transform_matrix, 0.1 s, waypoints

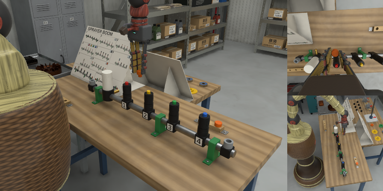R 546 62 190, 0 -1 -100, 21 -98 1, 26. Base. Camera -4 -799 558, 50 75 -43, 83 -55 0
matrix: 0.977 0.214 0.001 0.546 0.214 -0.977 -0.008 0.062 -0.001 0.008 -1.000 0.190; gripper: 0.026
base: 0.000 0.000 0.000

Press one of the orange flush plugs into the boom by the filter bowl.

matrix: 0.977 0.213 -0.003 0.519 0.213 -0.977 0.001 0.108 -0.003 -0.002 -1.000 0.209; gripper: 0.000
base: 0.000 -0.001 0.000
